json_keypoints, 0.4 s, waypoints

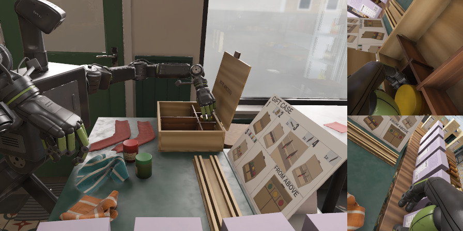R 321 -263 1051, -1 1 -100, 97 26 0, 28, tips 15 25 124, 24 69 125, 6 69 125, -10 40 66, -22 39 59. L 489 472 876, 24 10 -96, -38 92 0, 49, tips 15 -14 124, 24 -79 125, 6 -78 125, -10 -43 56, -22 -41 51. Base. Camera 666 -646 1347, -27 88 -38, 95 30 4
{"right": {"points": [321.6, -264.0, 1170.7, 297.5, -269.5, 1050.8, 344.3, -257.0, 1050.6], "thumb": [15.2, 25.1, 124.0], "index": [24.2, 68.6, 125.0], "middle": [5.9, 68.5, 124.8], "ring": [-9.9, 40.3, 65.9], "little": [-21.6, 39.2, 59.4]}, "left": {"points": [460.1, 460.2, 992.2, 476.3, 504.2, 876.4, 502.6, 440.1, 876.5], "thumb": [15.4, -14.1, 124.3], "index": [24.0, -78.5, 125.4], "middle": [6.1, -78.3, 125.3], "ring": [-10.3, -43.1, 56.1], "little": [-21.9, -41.4, 50.8]}, "base": [0.0, 0.0, 0.000]}

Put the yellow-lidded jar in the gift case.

{"right": {"points": [321.7, -264.2, 1170.7, 297.7, -269.6, 1050.8, 344.4, -257.1, 1050.6], "thumb": [15.3, 25.1, 124.2], "index": [24.2, 68.2, 124.8], "middle": [5.9, 68.6, 124.8], "ring": [-9.9, 40.3, 66.0], "little": [-20.8, 39.1, 57.9]}, "left": {"points": [460.0, 460.1, 992.6, 474.7, 507.6, 876.8, 503.9, 436.7, 876.8], "thumb": [15.5, -9.8, 124.3], "index": [24.1, -83.0, 125.4], "middle": [6.1, -82.7, 125.6], "ring": [-10.4, -43.4, 56.1], "little": [-21.4, -41.0, 51.1]}}
